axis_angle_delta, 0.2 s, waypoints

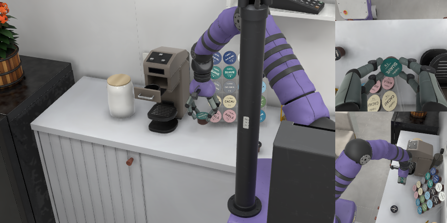R 408 428 106, 0 0 -100, -1 100 0, 35, tips 19 -25 146, 18 25 146, -18 26 147, -18 -25 146. Camera -992 -57 1069, 77 34 -54, 38 -92 -5

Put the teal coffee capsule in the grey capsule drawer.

position: -1.2 0.2 3.0; gripper: 2.0; thumb: 0.0 0.5 -0.1; index: 0.0 -0.6 -0.2; middle: 0.0 -0.7 -0.2; ring: 0.0 0.5 -0.1
